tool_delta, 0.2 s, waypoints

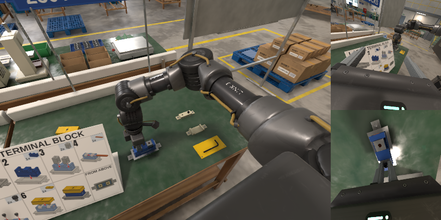R -122 613 374, -1 100 0, 38 0 -92, 12. L -530 337 37, 58 10 81, 81 -4 -58, 110. Head -29 46. Camera 1509, 0 72 70, 100 0 0

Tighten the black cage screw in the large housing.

R501500500500501560488 L500500501500500500500 E501500
